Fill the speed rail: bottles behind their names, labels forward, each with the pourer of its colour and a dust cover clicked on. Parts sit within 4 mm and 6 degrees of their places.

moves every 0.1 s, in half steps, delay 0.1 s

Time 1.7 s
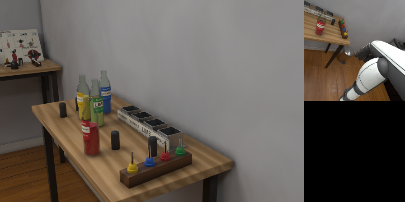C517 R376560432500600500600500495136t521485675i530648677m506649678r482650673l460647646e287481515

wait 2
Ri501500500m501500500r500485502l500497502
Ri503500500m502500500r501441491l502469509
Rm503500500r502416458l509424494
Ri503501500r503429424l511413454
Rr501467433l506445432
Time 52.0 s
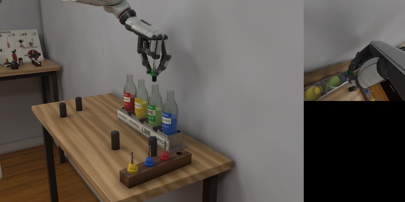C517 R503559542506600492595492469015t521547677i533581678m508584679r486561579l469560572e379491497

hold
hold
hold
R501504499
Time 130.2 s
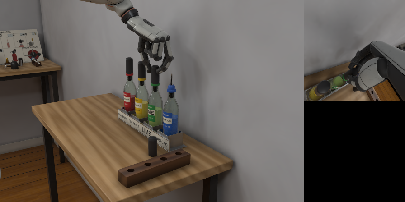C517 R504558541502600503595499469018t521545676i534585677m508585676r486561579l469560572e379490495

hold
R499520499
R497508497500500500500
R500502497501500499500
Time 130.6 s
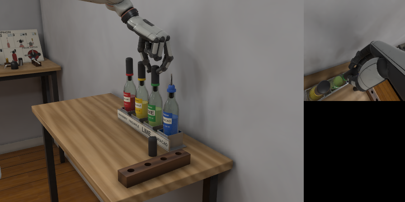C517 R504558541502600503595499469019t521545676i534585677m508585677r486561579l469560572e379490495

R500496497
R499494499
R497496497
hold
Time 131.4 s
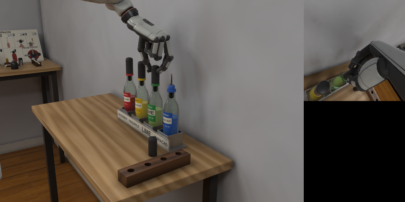C517 R504558541503600504595499469019t521545676i534585678m508585677r486561579l469560572e378490494

R499498499t500499500i500501500m500501500
Rt500499500
Rt500499499i500502499m500502499
Rt500499500i500502500m500502500
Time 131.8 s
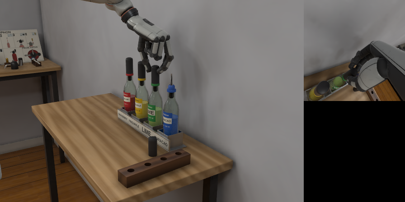C517 R504557541503600504595499469024t521542676i534587678m508587677r486561579l469560572e378490494

Rt500495500i500507500m500506500r500499502l500499502
Rt500489500i500512500m500512500
Rt500489500i499512500m501512500r500497508l501497507
Rt500494500r500498505l502496506
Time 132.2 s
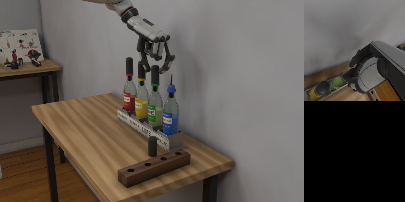C517 R504557541503600504595499469044t521532676i534598678m508598677r486560583l469558575e378490494

R499484499t500499501m501503501r500498509l501498508
R497462497r500499507l501499505
R494446483r500499506l500501504
R495444460500504500500l500500503
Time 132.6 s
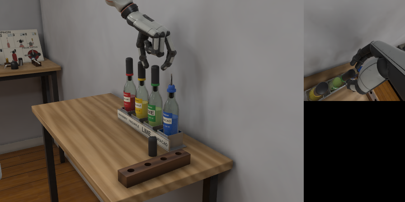C517 R504551540503600504595498469049t521531677i533601678m509601678r486557592l470556583e377489494

R492468432499506501500
R489502407499506501500
R489530398499506501500
R489540398499508501500l501500500
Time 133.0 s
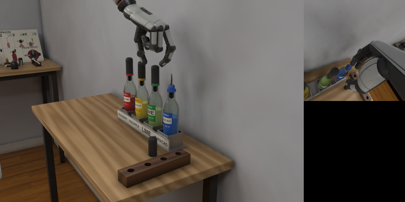C517 R502550522502600503594499465048t521531677i533601678m509601678r486557593l469556585e372486487

R488556408499508501500
R489572424499508501500
R492588443496508501500
R495598460496508501500
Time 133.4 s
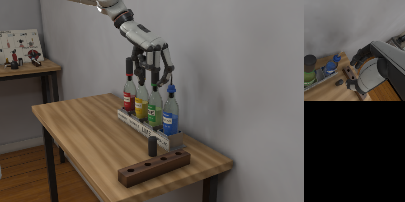C517 R501565505501600502591500459048t521531677i533601678m509601678r486557593l470556585e369485483

R495602477497508500500
R496600490497506500500
R499588499497506500500
R497580500
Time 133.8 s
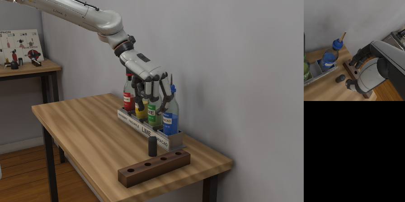C517 R500585501500600501589500455048t521531677i533601678m509601678r486557593l470556585e373486484

R497564500500504500500
R497550500
R499530499
R499512499
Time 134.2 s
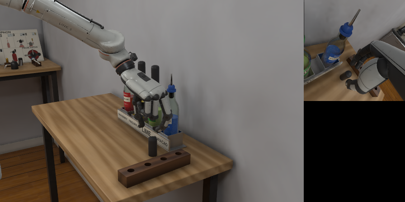C517 R500599501500600500588500453048t521531677i533601678m509601678r486557593l470556585e379489486

hold
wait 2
Rt500502500m500499500
R499508496t500506500i500496500m500495500
R500520494t500506500m500495500
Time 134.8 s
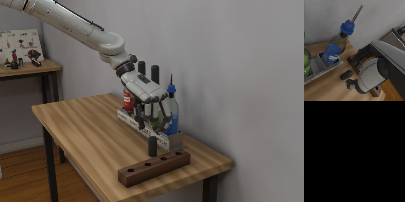C517 R500600501500600500588500453045t521533677i533600678m509600678r486557593l470556585e380489486

R501530493t500506500i500495500m500495500
R501532496t500505500i500495500m500495500
R500532497t500505500m500495500
R499528499t500505500i500495500m500495500
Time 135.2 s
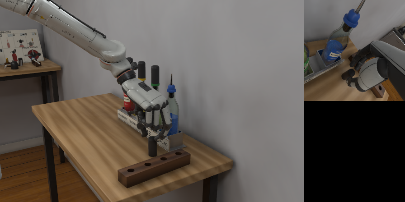C517 R501607500500600500588500453031t521541677i533594678m509593678r486557593l470556585e383491487

R499518499t500505500i500495500m500495500
R499510499t500505500i500495500m500495500
R497506497t500501500i500495500m500499500
R496504499i500495500
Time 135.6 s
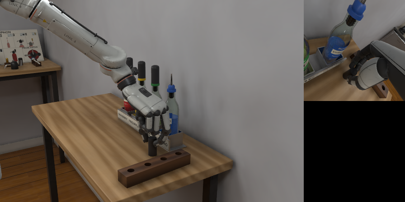C517 R501610500500600500588500453023t521544677i534589678m509588678r486557593l470556585e385491487

Rt501515495i499495498m500493497r500500499l500500498
Rt503530490i498489496m499486494r500500496l500500496
Rt504540484i497483493m499481491l501500496
Rt503531489i498485495m499485494r500500496l501501496
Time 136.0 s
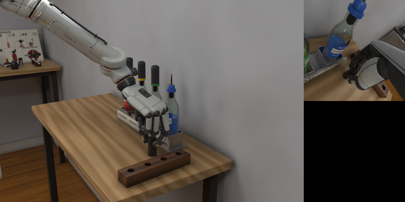C517 R501610500500600500588500453019t522547676i534588678m508588678r486557590l470556581e385491487

Rt502525491i498488496m500487495r500500496l501501496
Rr499500496
R499496499r499501496l500501497
R499480499r500501496l500501497
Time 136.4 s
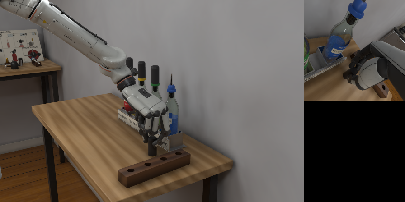C517 R501610500500600500588500453020t522547676i534588678m509588678r486557586l470557578e385491487

R499458499500498500500
R499434499500496500500t502527490i498487495m499486494r500501496l500501497
R499420499500494500500t502525492i498487496m499487495
R500406500500492500500t502527491m499486494r499502498l500501498
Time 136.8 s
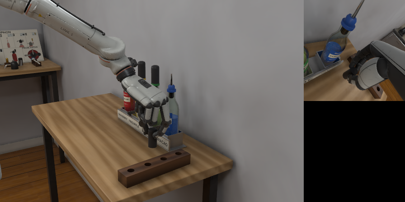C517 R501598500500600500589500455019t522547676i534588677m508588678r486558581l469558574e379488485

R500396500500490500500r499502499l500501499
R499388499500488500500t503531489i497485495m500484493r499502499
R497388497500486500500t503534487i497483494m500482492r500502499
R499390499501486501500t503536486i497482494
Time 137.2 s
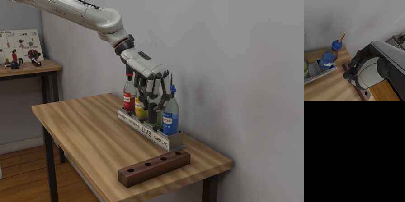C517 R501574500501600500593499464019t522547676i534588678m509588678r486560580l469559573e370485482

R500390503501486501500r500501499
R504392507500486500500
R510392510500486500500
R521400524500486500500t503533487i497483494m499483492
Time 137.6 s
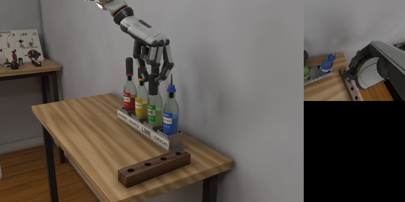C517 R502550502501600500596499474019t522547676i534588678m509588678r486561579l469559572e367484481

R532414538501488501500t503534487m499482492
R543444553501490501500t503536486i496482494
R549472561500490500500
R545494557500492500500
